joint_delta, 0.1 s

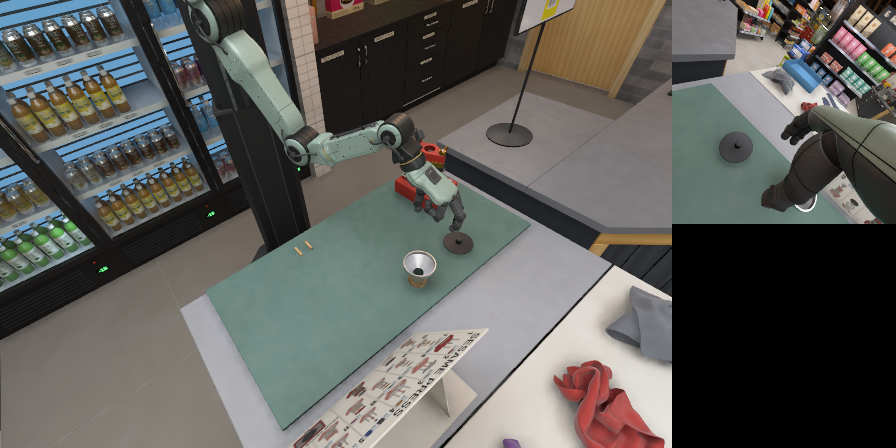R joints -40 28 91 -3 -83 5, 587 429 1017, -1 0 -100, 83 56 0, 90, tips 20 5 150, 30 113 150, 8 115 150, -13 48 76. Torso joints 738. Base. Camera 1157 55 1685, -68 12 -72, 27 96 -10

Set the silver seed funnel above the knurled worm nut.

R545498468518538468512t500490499i500503500m500502500r500500504 B500500500
